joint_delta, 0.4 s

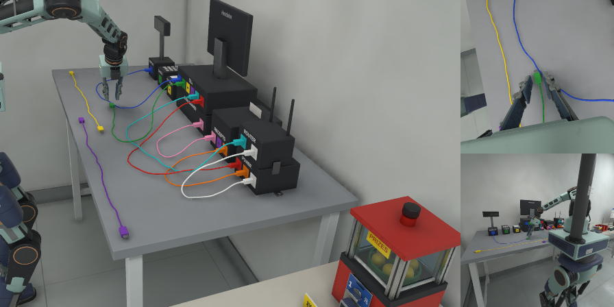R joints 46 66 66 115 -56 38 -43, 469 150 905, 2 44 -90, 100 -1 1, 28. Torso joints 419. Base. Camera 163 -1550 1547, 40 80 -46, 91 -41 8

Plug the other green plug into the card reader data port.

R477514460495478473513500 B500500500
